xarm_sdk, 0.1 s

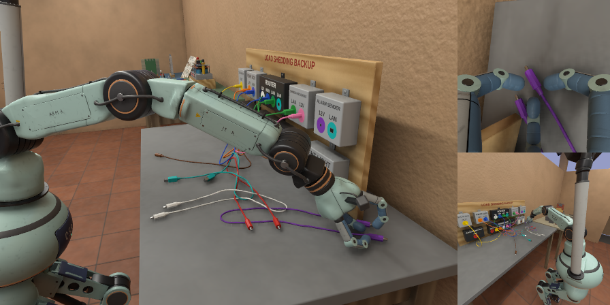R 732 -395 17, 64 -26 -73, -68 27 -69, 27, tips 0 -21 133, 19 11 133, -19 10 132. Base. Camera 319 -869 424, 22 91 -35, 97 -25 -4
arm.set_servo_cartesian([732.1, -395.3, 17.2, -136.7, -0.2, -111.8])
arm.set_gripper_position(162)
arm.move_thumb(0.0, -21.2, 132.7)
arm.move_index(18.9, 10.8, 132.7)
arm.move_middle(-18.8, 10.4, 132.4)
base.move(0.0, 0.0, 0.0)

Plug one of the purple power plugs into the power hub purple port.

arm.set_servo_cartesian([734.6, -396.6, 12.1, -136.5, -0.2, -111.8])
arm.set_gripper_position(166)
arm.move_thumb(0.0, -21.6, 132.6)
arm.move_index(19.3, 10.9, 132.7)
arm.move_middle(-19.3, 11.2, 132.6)
